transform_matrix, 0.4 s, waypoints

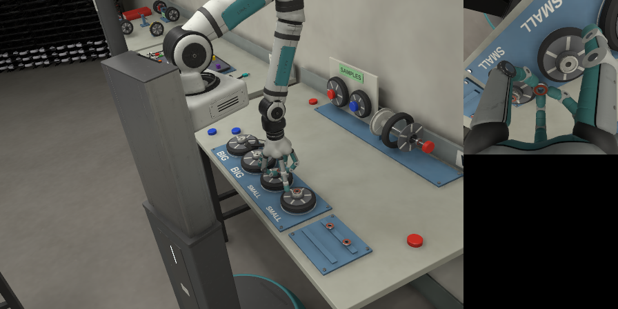R 280 -64 88, 0 -1 -100, 97 -23 0, 21, tips 0 -19 132, 94 -31 142, 11 15 133, -11 15 132, -96 -31 142. Base. Camera -506 -1010 957, 46 72 -53, 77 -61 -17
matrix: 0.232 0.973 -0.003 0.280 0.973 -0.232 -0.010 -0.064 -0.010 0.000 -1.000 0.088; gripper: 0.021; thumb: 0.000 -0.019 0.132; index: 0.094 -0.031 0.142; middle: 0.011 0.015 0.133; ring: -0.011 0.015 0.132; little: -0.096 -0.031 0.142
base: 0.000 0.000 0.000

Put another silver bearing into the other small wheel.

matrix: 0.232 0.973 0.001 0.302 0.973 -0.232 -0.002 -0.012 -0.001 0.001 -1.000 0.083; gripper: 0.007; thumb: 0.000 -0.016 0.130; index: 0.094 -0.030 0.143; middle: 0.009 0.013 0.131; ring: -0.009 0.013 0.131; little: -0.101 -0.033 0.138
